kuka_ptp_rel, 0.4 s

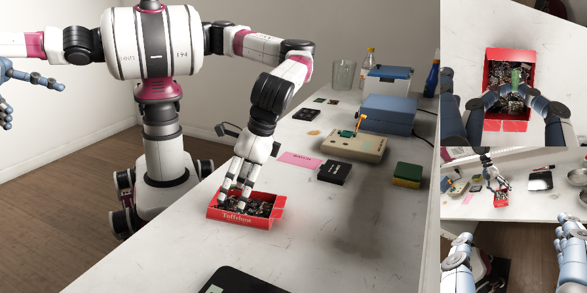R joints 151 84 52 113 136 52 -126, 543 -284 293, 38 75 -54, 83 -54 -16, 126, tips 0 -75 145, 23 74 147, 0 74 147, -23 74 147. L joints 98 28 92 67 -78 -87 5, 653 152 79, -16 -23 -96, -84 54 2, 8, tips 0 16 145, 23 -91 138, 0 -10 146, -23 -90 138. Torso joints 146. Camera 1316 -45 493, -89 20 -42, 23 97 -3

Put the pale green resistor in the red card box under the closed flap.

R: PTP_REL {A1 0.04, A2 0.05, A3 0.01, A4 0.05, A5 -0.04, A6 0.02, A7 0.05}
L: PTP_REL {A1 -1.60, A2 -0.11, A3 -1.29, A4 1.37, A5 -0.36, A6 2.78, A7 0.87}
L: GRIP(0.0)
